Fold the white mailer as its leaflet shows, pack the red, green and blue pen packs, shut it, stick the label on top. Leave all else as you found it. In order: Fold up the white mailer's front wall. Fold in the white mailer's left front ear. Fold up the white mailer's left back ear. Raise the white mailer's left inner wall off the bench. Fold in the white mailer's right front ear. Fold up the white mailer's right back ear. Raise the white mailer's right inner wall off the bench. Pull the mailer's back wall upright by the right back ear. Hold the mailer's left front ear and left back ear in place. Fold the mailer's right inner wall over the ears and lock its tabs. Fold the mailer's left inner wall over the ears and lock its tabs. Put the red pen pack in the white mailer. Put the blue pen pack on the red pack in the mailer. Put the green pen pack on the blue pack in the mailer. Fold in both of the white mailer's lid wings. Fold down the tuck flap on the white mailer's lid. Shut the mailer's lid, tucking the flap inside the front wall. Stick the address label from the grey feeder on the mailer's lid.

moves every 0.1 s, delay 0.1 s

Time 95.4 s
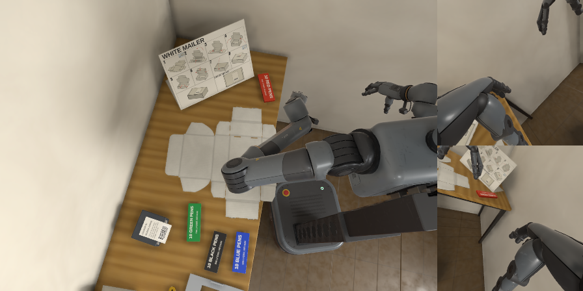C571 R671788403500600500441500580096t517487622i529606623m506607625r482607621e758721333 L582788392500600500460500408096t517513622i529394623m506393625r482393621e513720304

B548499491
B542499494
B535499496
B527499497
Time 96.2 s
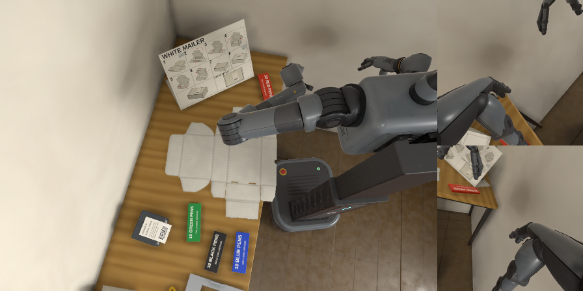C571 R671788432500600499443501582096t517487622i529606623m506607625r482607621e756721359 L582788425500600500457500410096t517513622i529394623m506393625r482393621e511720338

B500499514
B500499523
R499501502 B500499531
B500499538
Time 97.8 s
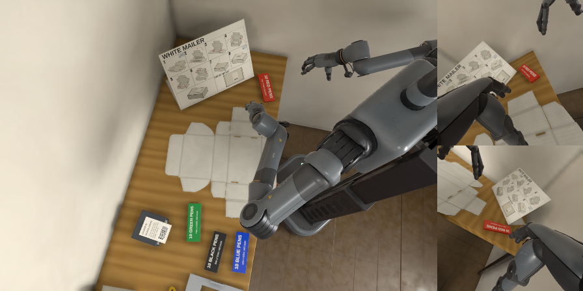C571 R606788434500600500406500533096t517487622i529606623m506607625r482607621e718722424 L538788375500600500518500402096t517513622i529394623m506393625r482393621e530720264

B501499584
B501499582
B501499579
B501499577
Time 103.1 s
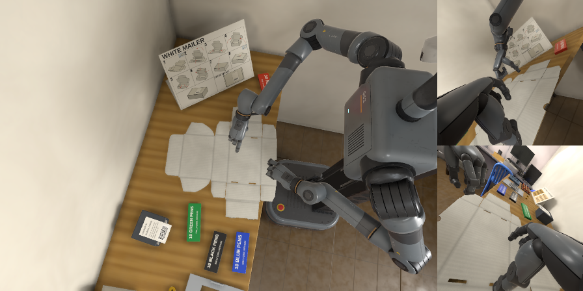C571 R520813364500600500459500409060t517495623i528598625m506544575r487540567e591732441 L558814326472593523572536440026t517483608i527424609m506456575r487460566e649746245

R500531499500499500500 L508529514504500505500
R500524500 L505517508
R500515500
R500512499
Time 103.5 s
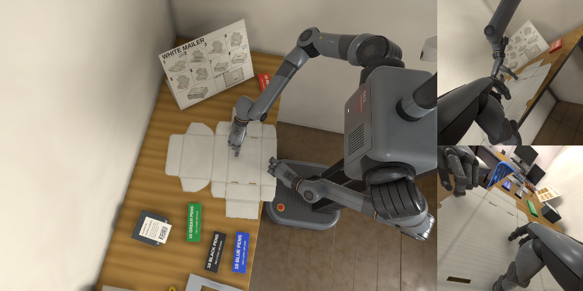C571 R520824363500600500461500408060t517495623i528598625m506544575r487540567e589736435 L561825332466590528569544442027t517484608i527423609m506456575r487460567e658748267

R500513500
R501514501
hold
Ri500503501
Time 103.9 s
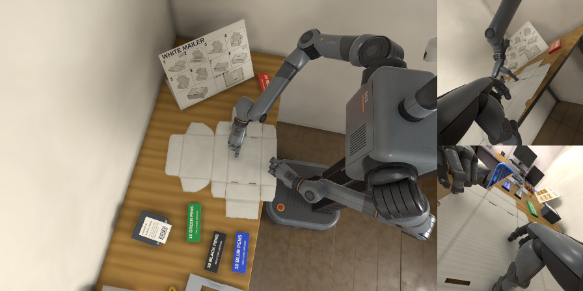C571 R520825362499600498461498408061t517493623i528596625m506544575r487540567e589737435 L561824331466590528569544442027t517484608i527423609m506456575r487460567e658748267

Rt500503501
Ri500504500
Rt499503501
Rt500507502i501500500m500500499r500500499 L496501500
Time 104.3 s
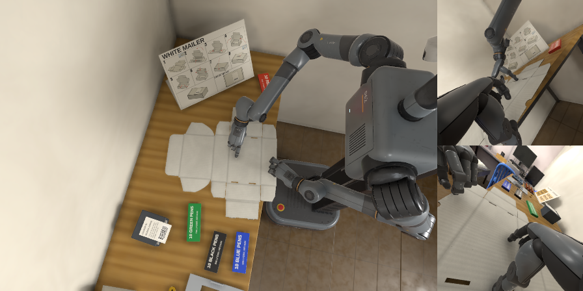C571 R520825362499600498461498408060t517493623i528596626m506544575r487540567e589737435 L561825331466590528569544442027t517484608i527423609m506456575r487460567e658748267

Rt500514502i500493501m500500497r500500497 L495501500
Rt500521502i499485502
Rt501525502i499481502m500500497r500500497
Rt501524502m500500497r500500497
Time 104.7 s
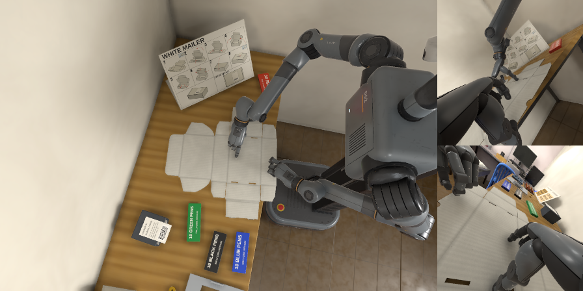C571 R520825362499600498461498408059t517494624i528596626m506544573r487540565e589737435 L560825331466590528569544442027t517484608i527423609m506456575r487460567e657749267

Ri499483502m500500497r500500497
Rt501522502m500500497r500500497 L498503500
L498509500
Rt501524501i499481501m500500497r500500497 L498513500
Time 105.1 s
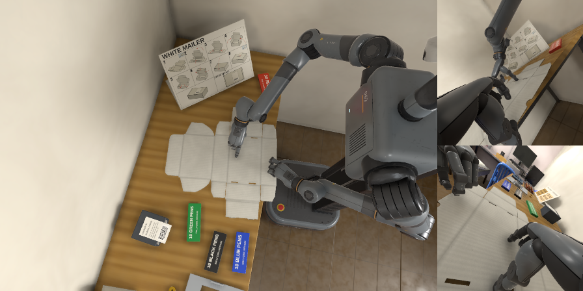C571 R520825362499600499461498408058t516495624i528595627m506544569r487540561e589737435 L561825331466590528569544442027t517484608i527423609m506456575r487460567e657749267

Rt501525501i499480501m500500497 L497514500
Rm500500497r500501498 L495511500
Rt501524502i499481502m500500497 L491507500
Rt501522502i499483501m500501498r500501499 L488502500
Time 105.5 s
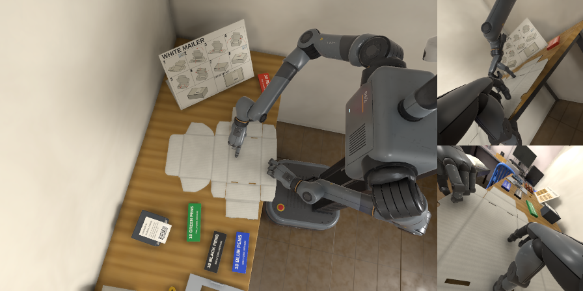C571 R520825362499600498461498408058t516495624i528595626m506544566r487540558e589737435 L560830331466590528569544442027t517484608i527423609m506456575r487460567e656750270

Rt501520502i499485501r500501499 L487501500
Ri499486501r500501499 L489498501499500499500
Rt501519502r500501499 L492491501497500496500
Rt501518502i499488502 L493486501496500495500
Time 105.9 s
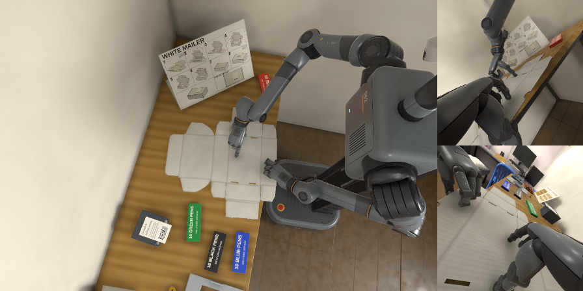C571 R520825362499600498461498408059t516495624i528595626m506545564r487542557e589737435 L556830332466590528569543442028t517484608i527423609m506456575r487460567e653752269

Rt501516502i499489502r500501500 L491485501496500494500
Ri500490501 L488484502495500493500
Rt501517502i499489501 L486482502494500492500e445502447
Rt501519502i499487501 L483482502493500491500t498498499e439501455
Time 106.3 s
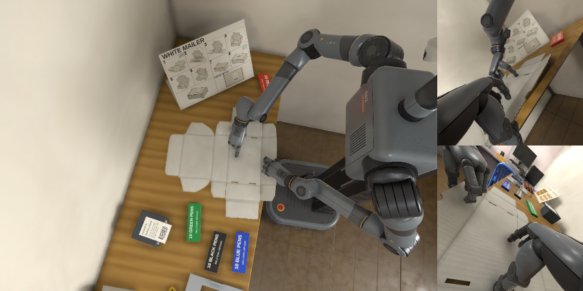C571 R520825362499600498461498408058t516495624i528595627m506545564r486543556e589737435 L554824332474594521572534440029t518485608i527423609m506456575r487460567e643753252

Rt501518502 L480484502492501490500
Rt501517502i499489502 L477486502492501490500t498497499
Rt501516502 L474489502492501490500
Rt501515502i500490501 L473493503494501492500t498497498
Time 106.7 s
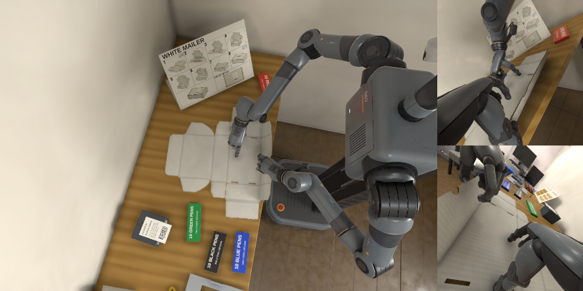C571 R520825362499600498461498408059t516495624i528595626m506545564r486543557e589737435 L548817332486598511576518437029t518485608i527423609m506456575r487460567e619754238

Rt501517502i499488501 L471496503
Rt501520502i499486501 L470499503
Rt501519502 L470503503
Rt501517502i499488502 L472508502
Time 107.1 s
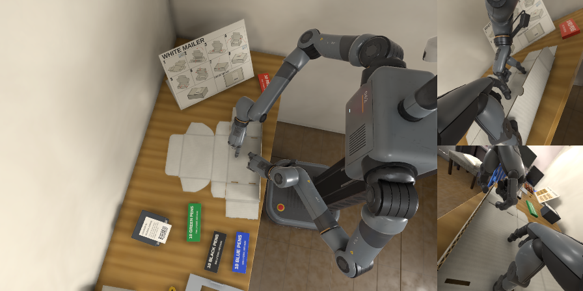C571 R520825362499600498461498408059t516495624i528595626m506545564r486543557e589737435 L538815333493600506576509436027t518484608i527423609m506456575r487460567e605755239

Rt501516502i499489502 L476513502t498499499
L480516501
Rt501517502i499488501 L483517501499500500500t498500500
Rt501520502i499485501 L489511500
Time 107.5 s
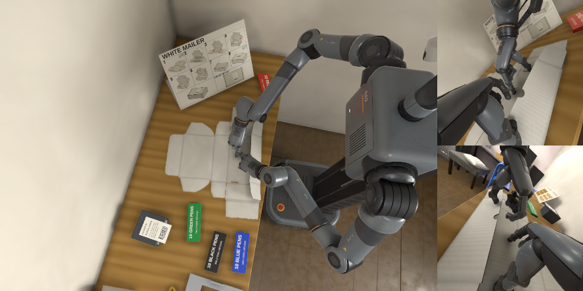C571 R520825362499600499461498408058t516495624i528595627m506545564r486543557e589737435 L530819334493600506576509436027t517483607i527423609m506456575r487460567e599756242

Rt501521502i499484501 L499499499
Rt501520502i499485502 L509490490t497499500
Rt501519502i499486502 L519487472501498500500
R501514502t501518502i499488502 L527486458501496500500e534477464
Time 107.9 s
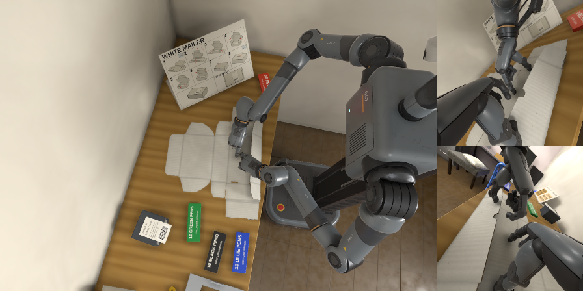C571 R520825362499600498461498408059t516495624i528595626m506545564r486543557e589737435 L531817333493600505577508436027t517483607i527423609m506456575r487459567e600755241

Ri499487501 L530487453501496500500
Rt501520502i499485501 L529487453500497499500t500501500
Rt501521502i499484501 L528488454500496499500t501501500
Rt501520502 L522490463t502501500
